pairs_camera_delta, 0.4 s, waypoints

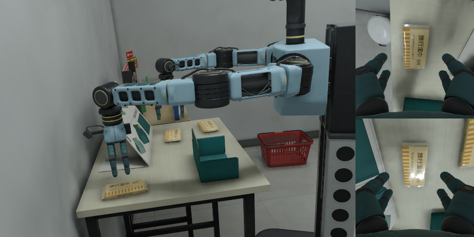R -32 -18 1340, 10 95 31, 99 -10 -1, 91, tips 19 -53 131, 19 54 131, -19 53 131, -19 -53 131. L -181 139 930, 10 94 32, -22 -29 93, 99, tips 19 57 131, 19 -58 132, -19 -58 132, -19 58 132. Base. Camera 507, -10 -95 -31

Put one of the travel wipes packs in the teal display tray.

R: position x=+0 y=-1 z=+0 grip=+1 thumb thumb_x=+0 thumb_y=+0 thumb_z=+0 index index_x=+0 index_y=+0 index_z=+0 middle middle_x=+0 middle_y=+0 middle_z=+0 ring ring_x=+0 ring_y=+1 ring_z=+0 | L: position x=+5 y=+42 z=+14 rotation rx=-0.1 ry=-0.3 rz=-0.1 grip=-10 thumb thumb_x=+0 thumb_y=-5 thumb_z=+1 index index_x=+0 index_y=+8 index_z=+0 middle middle_x=+0 middle_y=+7 middle_z=+0 ring ring_x=+0 ring_y=-7 ring_z=+0 | base forward=+0 left=+0 turn_left=+0.0
